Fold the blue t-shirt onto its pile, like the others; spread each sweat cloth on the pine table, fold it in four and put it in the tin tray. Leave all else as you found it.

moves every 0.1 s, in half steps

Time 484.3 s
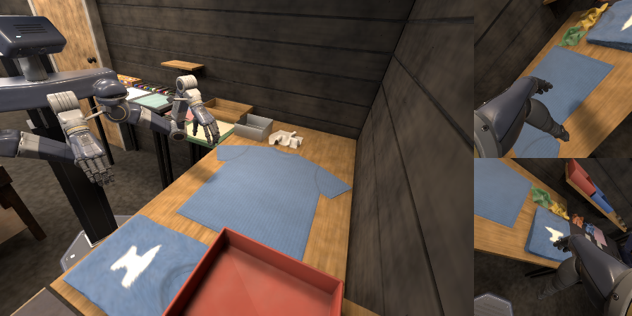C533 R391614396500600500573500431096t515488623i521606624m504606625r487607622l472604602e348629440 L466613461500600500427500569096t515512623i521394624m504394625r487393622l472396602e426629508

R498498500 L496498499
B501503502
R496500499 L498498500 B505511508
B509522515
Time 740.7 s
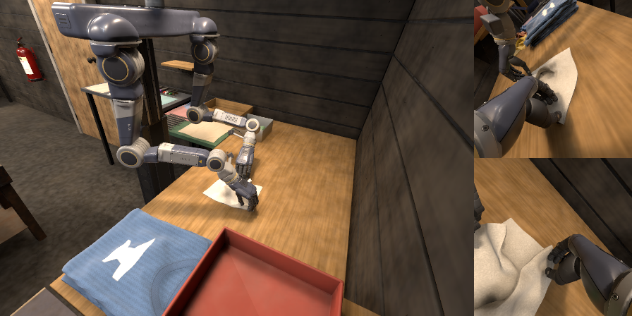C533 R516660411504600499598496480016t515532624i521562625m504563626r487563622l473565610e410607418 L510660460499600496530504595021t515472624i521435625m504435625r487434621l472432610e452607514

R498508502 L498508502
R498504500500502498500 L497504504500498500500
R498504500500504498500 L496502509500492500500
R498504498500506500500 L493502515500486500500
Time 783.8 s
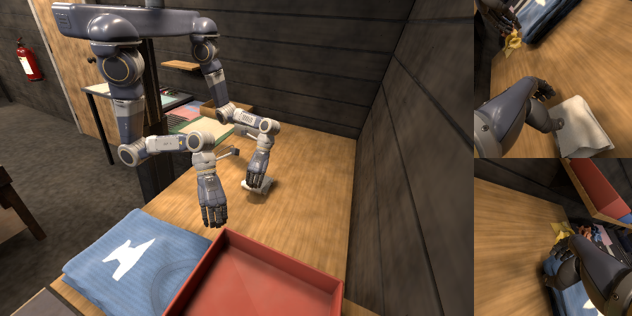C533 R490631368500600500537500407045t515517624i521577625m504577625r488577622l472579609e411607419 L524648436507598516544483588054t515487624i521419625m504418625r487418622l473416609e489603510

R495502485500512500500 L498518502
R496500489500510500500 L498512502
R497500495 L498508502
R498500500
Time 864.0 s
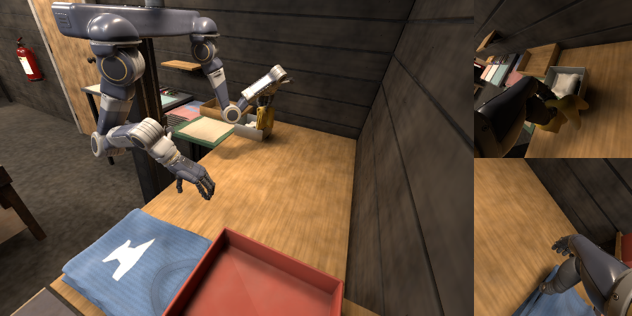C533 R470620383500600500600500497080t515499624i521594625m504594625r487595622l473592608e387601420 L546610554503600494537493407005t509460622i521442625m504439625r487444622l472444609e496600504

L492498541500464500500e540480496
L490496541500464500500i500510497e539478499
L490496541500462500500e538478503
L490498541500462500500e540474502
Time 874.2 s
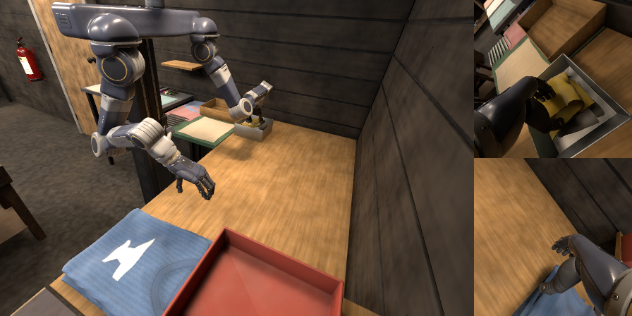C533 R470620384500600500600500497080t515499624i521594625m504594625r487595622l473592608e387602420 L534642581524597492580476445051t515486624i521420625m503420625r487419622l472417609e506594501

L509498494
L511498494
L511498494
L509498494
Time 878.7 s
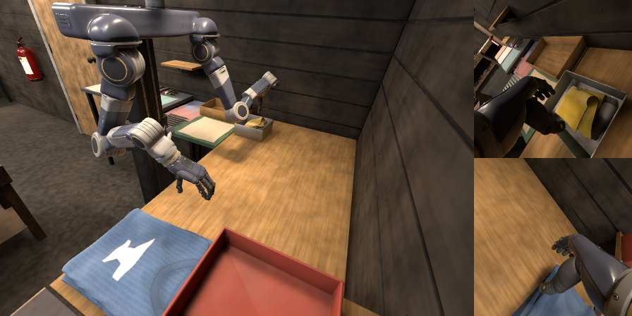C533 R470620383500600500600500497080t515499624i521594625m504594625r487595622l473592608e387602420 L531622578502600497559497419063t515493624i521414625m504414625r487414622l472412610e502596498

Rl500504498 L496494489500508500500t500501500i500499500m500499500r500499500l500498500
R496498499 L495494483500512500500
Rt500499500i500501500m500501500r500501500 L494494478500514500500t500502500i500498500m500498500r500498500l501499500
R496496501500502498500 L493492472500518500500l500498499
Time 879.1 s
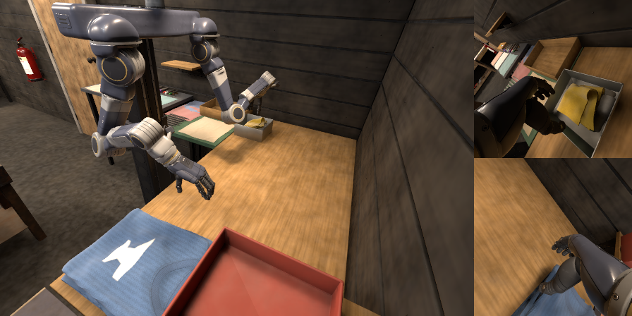C533 R470619383500600500600500497081t515499624i521595625m504595625r487595622l473593608e387602420 L531621573502600497550497414066t515494624i521413625m504412625r487412622l473411609e497598496

Ri500501500m500501500l499505498 L492490468502522500500t500503500i500497500m500497500r500497500l500497499
R496496501m500501500 L493488464502526500500e451516488
R496496501t500499500i500501500m500502500r501501500 L492488460500530500500t500503500i500497500m500497500r500497500l500497499
R496496501500502500500m500501500 L491488453500532500500
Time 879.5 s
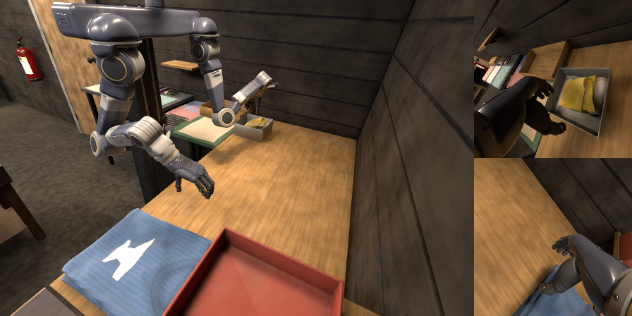C533 R470619384501600500600499496084t515498624i521596625m504596625r487596622l473596606e386601420 L529619565501600499531498405072t515497624i521410625m504409625r487409622l472408608e486602494

R495496503t500498500i500502500m500501500r500502500l500502499 L489488451500534500500t500503500i500497500m500497501r500497500l500497499
R495496503498502498500i500501500m500501500 L489486451500534500500t500503500r500497500
R496496501i500501500m500502500r500502500 L489488451500534500500t500503500i500497500m500497500r500497500l500497499
R496494501l499502499 L489490451500536500500t500503500i500497500m500498500r500497500
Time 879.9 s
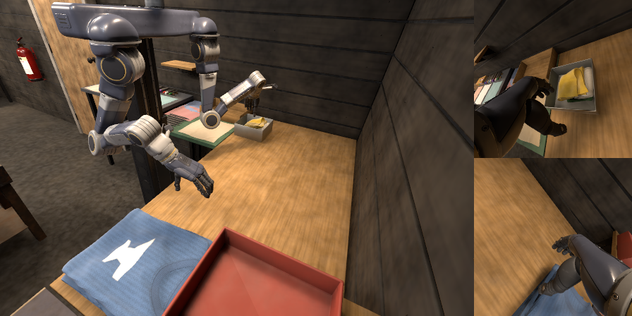C533 R469618384501600500600499495087t515496624i521598625m504598625r487598622l473597606e384600420 L527616554501600500505500400079t515500624i521406626m504406625r487406622l472405607e469607501

R496494501t500499500i500501500l499503499 L489490451500536500500t500504500i500496500m500497500r500497500l500497499
R495494503500502498500m500501500r500501500 L490492449500534500500r500497500
Rt500498500i500501500m500501500r500502500 L490494449500534500500t500502500i500498500m500497500r500497500l500498499
R496496501500502500500m500501500 L487496451500534500500i500499500
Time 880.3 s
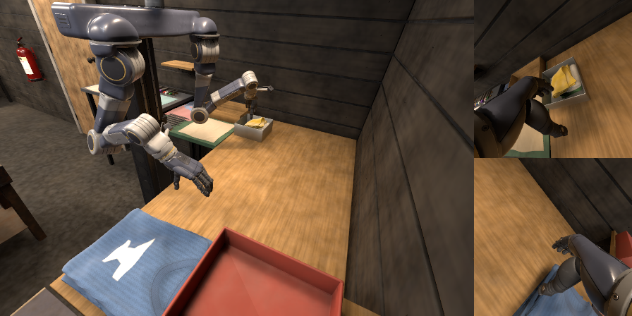C533 R469617384502600500600498494090t515494624i521599625m504599625r488600622l472599605e384600421 L525614542501600501478501402086t515504624i521403625m504403626r487402622l472402606e455607517

R496496501500502500500i500502500m500502500l500501499 L487496453500536500500t500502500i500498500m500498500r500498500l500498499
R496496501 L487496451500536500500t500501500i500499500
R496494501t500499500r500501500l500502499 L487496451500534500500t500502500i500498500m500498500r500498500
R496494501500502498500l501499501 L487496451500534500500i500499500e481480557
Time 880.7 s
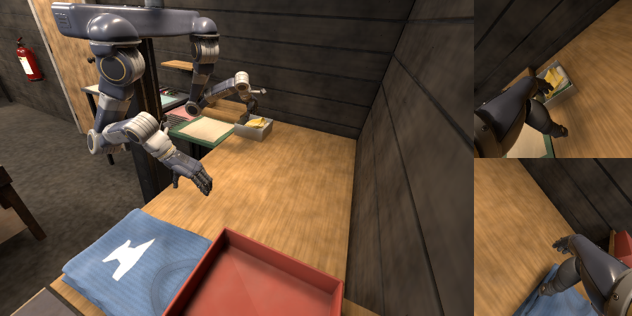C533 R468616384502600500600498493093t515493624i521601625m504601625r488601622l472601604e384600421 L522614531501600502453502412090t515506624i521400625m504401626r487400622l472401605e447603531

R498496502t500499500i500501500m500501500r500502500l501499501 L487498451498536498500t500502500i500499500m500498500l500499499e481476555
R495496503l500501500 L487498451498536498500i500499500e485478546
R495494503500502500500t500499500i500501500m500502500 L487496451500534500500t500501500i500498500m500498500r500498500l500498499e494480540
L487496451500534500500i500499500e499482536
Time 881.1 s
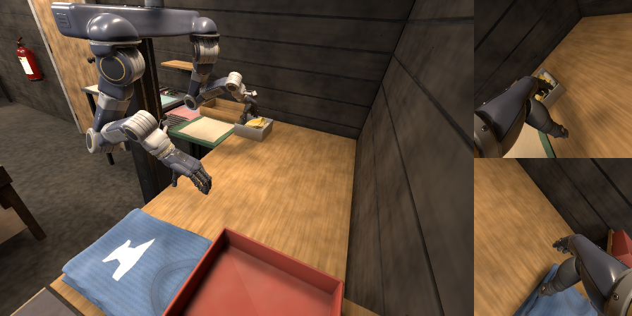C533 R467615385503600500600497492095t515492624i522602625m504602626r488602622l472600605e382599421 L520613522502600501433503426093t515507624i521399625m504399626r487399622l472399604e444598542

R498496502t500498500i500501500m500502500r500501500l500502499 L485498450500536500500t500501500i500499500m500498500
R496496501500500498500 L485498450500536500500
R496494501498502498500i499501500r500502500l500503499 L485496450500534498500t500502500i500499500m500498500r500498500l500499500
Rm500501500 L485498450500534498500
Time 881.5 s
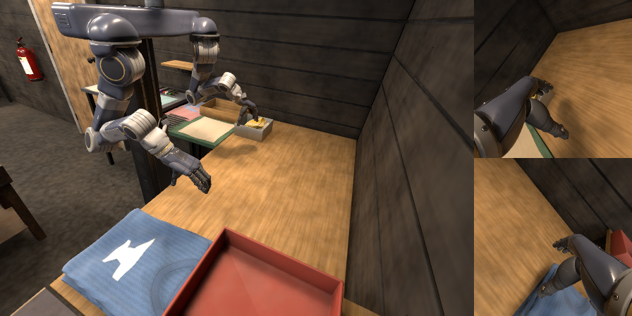C533 R467614385504600499599496491096t514490624i521603625m504603626r487604622l472602604e381599422 L517613509504600502414504449096t515509624i521397625m504397626r487397622l472398604e445595549

R498496502t501499500i500501500r500502499 L485498452500536498500t500502500i500499500m500498500r500498500l500499499
R496496501500502498500m500501500 L487498453500536500500
R496494501t500499500i500502499m500502500r500501500l499502499 L487498453500534500500i500498500r501499500l500497498e523494519
Rm500501500 L487498453500532498500
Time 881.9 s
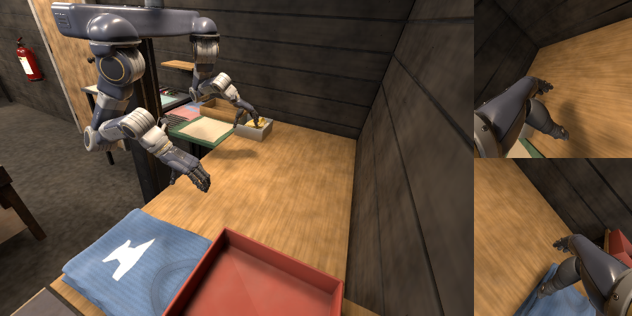C533 R466613385505600499599495490096t515489623i521604625m504605626r487606622l472602603e380598422 L514612498504600501403505474096t515510623i521397625m504396626r487395622l473400604e449593553

R498496502t500499500i500502500m500501500r500501500l500502499 L486500457500530498500t500501500i500498499m500499500r500499500l499496498
R498496502500502500500 L487500463500526500500
R498496502m500501500l500501499 L488498467500524500500t501501500i500499500m500499500r500499500
R498498502 L491498472500520500500
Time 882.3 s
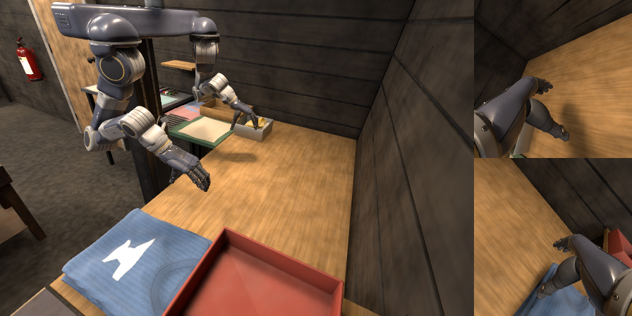C533 R466612386505600499599495489096t515488623i521604625m504606626r487606621l472603603e380598423 L511612490505600501400505494096t515512623i521394624m504395626r487394622l472396603e453593555

R496498501 L492500476498516500500
L493500482498512500500
L494500489500510500500
hold
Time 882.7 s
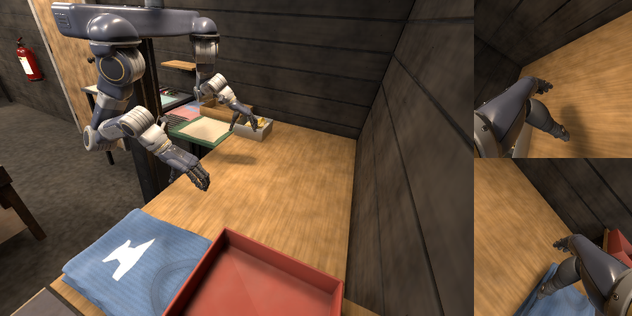C533 R466612386505600499599495489096t515488623i521604625m504606626r487606621l473601604e380598423 L510612486505600500400505503096t515512623i521395624m504395626r488394622l472396603e454593555

hold
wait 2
R500498500500500498500
L502498500
hold
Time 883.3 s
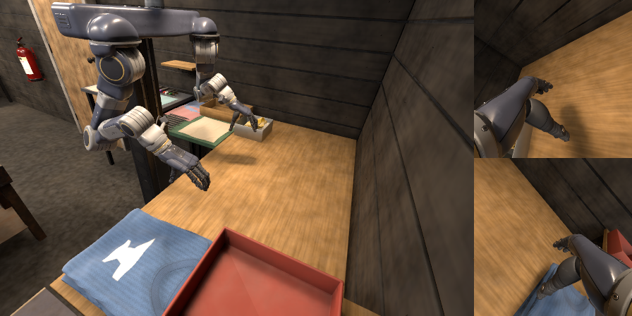C533 R466612386506600499599494489096t515488623i521604625m504606626r487606621l473601604e380598423 L511612486505600500400505503096t515512623i521395624m504395626r488394622l472396603e454593555

hold
hold
R498500502
hold
hold
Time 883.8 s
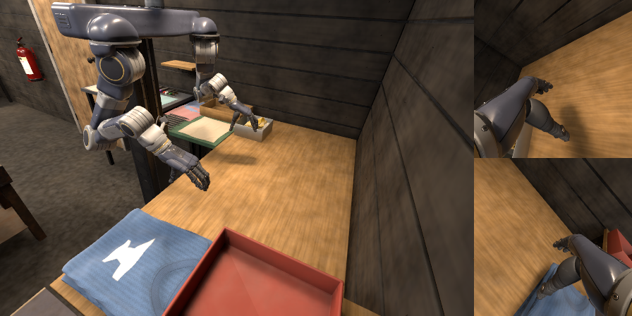C533 R466612386505600499599495489096t515488623i521604625m504606626r487606621l473601604e379598423 L511612486505600500400505503096t515512623i521395624m504395626r488394622l472396603e454593554

hold
hold
hold
hold
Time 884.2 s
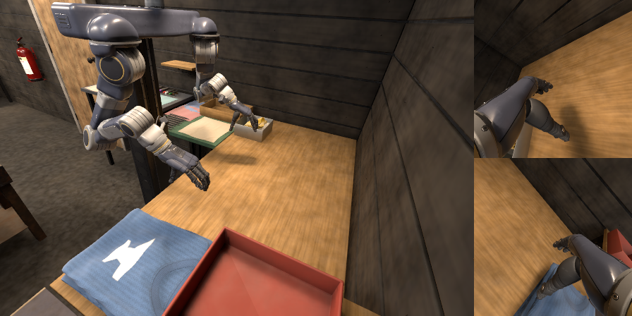C533 R466612386505600499599495489096t515488623i521604625m504606626r487606621l473601604e379598423 L511612486505600500400505503096t515512623i521395624m504395626r488394622l472396603e454593554

hold
hold
hold
hold
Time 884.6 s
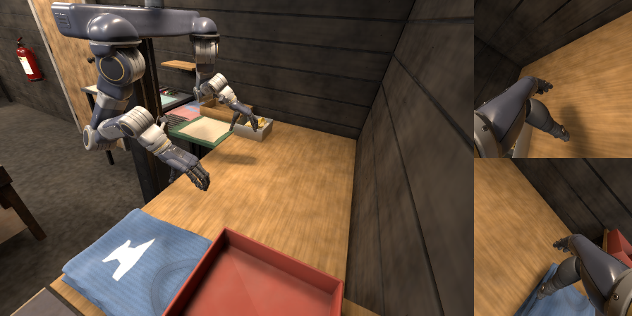C533 R466612386505600499599495489096t515488623i521604625m504606626r487606621l473601604e379598423 L511612486505600500400505503096t515512623i521395624m504395626r488394622l472396603e454593554

done
